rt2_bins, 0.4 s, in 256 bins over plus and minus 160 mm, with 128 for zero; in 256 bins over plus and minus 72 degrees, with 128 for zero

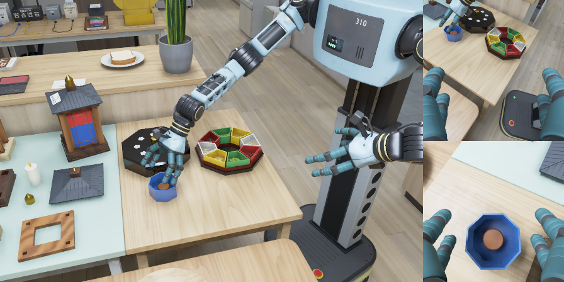R 711 -144 898, 60 10 -79, 16 -99 0, 99, tips 19 -58 131, 19 58 131, -19 57 131, -19 -58 131. L 422 236 1096, 11 -83 -54, -96 -22 15, 112, tips 19 66 131, 19 -66 131, -19 -66 131, -19 66 131. Base. Camera 1037 668 1611, -44 -69 -57, -84 54 0

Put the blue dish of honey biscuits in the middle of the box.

0 128 129 107 128 128 128 27 128 128 128 128 128 128 128 128 128 128 128 128 128 128 128 128 128 128 0 128 128 128 128 128 128 128 128 128 128 128 128 128 128 128
